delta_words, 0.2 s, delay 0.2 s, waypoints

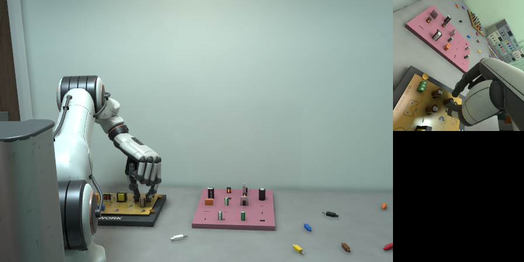R -184 523 1395, -7 97 -23, 95 -1 -32, 5, tips 30 45 177, 30 86 178, 8 57 91, -14 53 83, -30 54 77. Base. Camera 593, -1 23 97, 100 3 0

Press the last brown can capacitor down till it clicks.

R right 3 up 10 near 2 tipaway 4 tipright 2t500500500i500499500m500500500r499499501l501500500 B500500500
